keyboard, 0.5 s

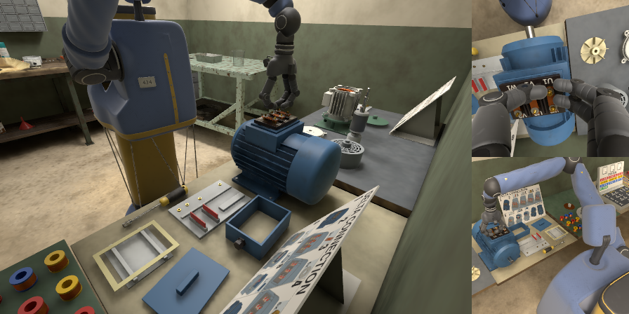R 152 266 801, -1 100 0, 84 1 54, 9, tips 0 -17 159, 15 14 159, -15 16 160. Camera 534, 1 51 86, 100 -2 0

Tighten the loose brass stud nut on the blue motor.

> a3 s7 q56 index 0 1 1 middle 0 -1 1
